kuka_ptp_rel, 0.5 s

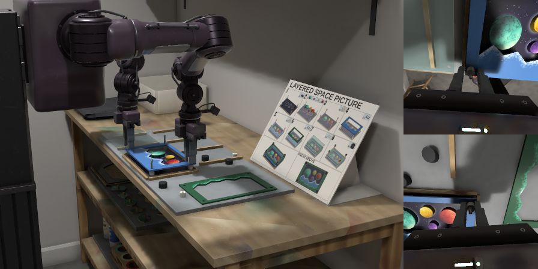R joints 90 0 -115 84 -65 3 -13, 428 53 55, 0 0 -100, 14 -99 0, 16. L joints 94 71 -124 131 -65 -19 -34, 300 269 59, 0 0 -100, 1 -100 0, 26. Torso joints 786. Base. Camera -222 -1423 609, 41 87 -28, 91 -42 0

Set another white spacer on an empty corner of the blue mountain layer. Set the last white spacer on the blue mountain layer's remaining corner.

R: PTP_REL {A1 1.12, A2 0.58, A3 0.99, A4 1.32, A5 -1.03, A6 0.47, A7 0.59}
R: GRIP(26.0)
L: PTP_REL {A1 1.35, A2 0.79, A3 0.94, A4 1.27, A5 -2.02, A6 1.11, A7 0.96}
